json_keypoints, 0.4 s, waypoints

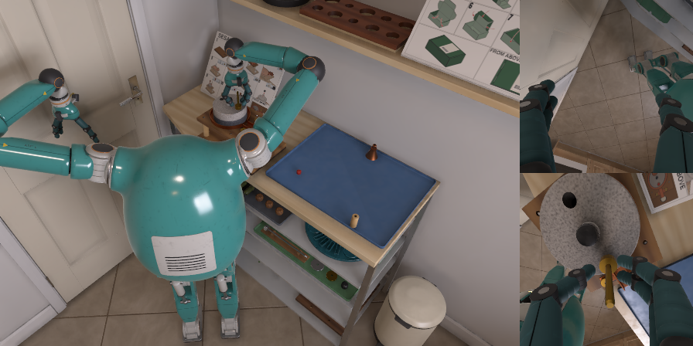R 409 -207 223, 0 0 -100, 26 -97 0, 28, tips 0 -23 145, 12 22 147, -12 22 146. L 251 378 239, 0 -1 -100, -35 -94 1, 126, tips 0 75 145, 12 -74 147, -12 -74 147. Base. Camera -903 -156 1198, 68 -7 -73, -11 -99 0
{"right": {"points": [409.3, -206.3, 343.4, 403.3, -183.7, 223.4, 415.6, -229.7, 223.5], "thumb": [0.0, -23.0, 145.1], "index": [11.5, 21.7, 146.6], "middle": [-11.5, 21.6, 146.4]}, "left": {"points": [251.5, 378.5, 358.8, 226.0, 309.2, 239.3, 276.9, 446.1, 238.3], "thumb": [0.0, 75.1, 145.4], "index": [11.5, -74.1, 146.5], "middle": [-11.5, -74.1, 146.5]}, "base": [0.0, 0.0, 0.000]}

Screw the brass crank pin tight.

{"right": {"points": [406.8, -208.3, 342.6, 385.8, -198.3, 222.6, 428.8, -218.2, 222.7], "thumb": [0.0, -23.1, 144.9], "index": [11.5, 22.1, 146.7], "middle": [-11.5, 21.1, 146.7]}, "left": {"points": [251.2, 378.6, 359.1, 225.8, 309.3, 239.5, 276.8, 446.2, 238.7]}}
